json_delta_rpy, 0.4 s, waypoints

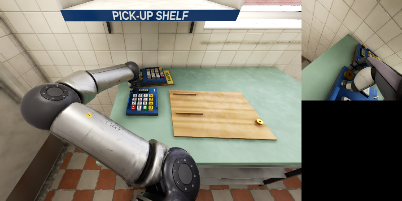R 378 -512 40, 13 5 -99, 26 -97 -1, 32, tips 13 17 105, 20 62 105, 5 62 105, -9 34 55. Base. Head -67 45. Camera 83 -76 459, 28 -65 -70, -92 -39 0

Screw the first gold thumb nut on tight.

{"arm": {"position": {"x": 0.7, "y": -0.4, "z": 0.6}, "rotation": {"roll": -1.0, "pitch": 0.1, "yaw": 48.1}, "grip": 0.42, "thumb": {"thumb_x": 0.2, "thumb_y": 0.2, "thumb_z": 0.0}, "index": {"index_x": 0.0, "index_y": -0.1, "index_z": 0.0}, "middle": {"middle_x": 0.0, "middle_y": 0.1, "middle_z": 0.0}, "ring": {"ring_x": 0.0, "ring_y": -0.3, "ring_z": -0.1}}, "base": {"forward": -0.3, "left": 0.4, "turn_left": 0.0}, "head": {"pan": 0.4, "tilt": 0.0}}
